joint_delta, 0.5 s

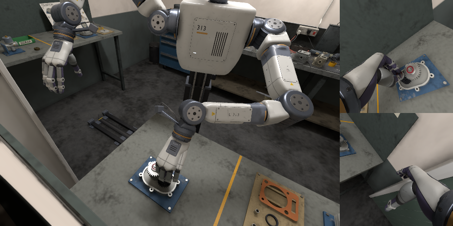R joints 9 138 -44 122 -34 11 156, 387 -488 272, 0 0 -100, 100 0 0, 96, tips 15 -12 123, 21 106 124, 4 106 125, -13 107 122, -28 104 102. L joints 66 11 -83 89 34 -72 61, 567 -86 102, 1 -1 -100, -94 34 -1, 3, tips 15 -38 123, 21 -55 125, 4 -57 125, -12 -58 122, -28 -61 110. Torso joints 780. Base. Camera 843 -54 607, -74 -9 -66, -18 98 7

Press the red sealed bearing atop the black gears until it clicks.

R486495512488501504503500 L481492490469490524495510t501505502i500495501m500497501r500500500l500500500 T499 B500500500
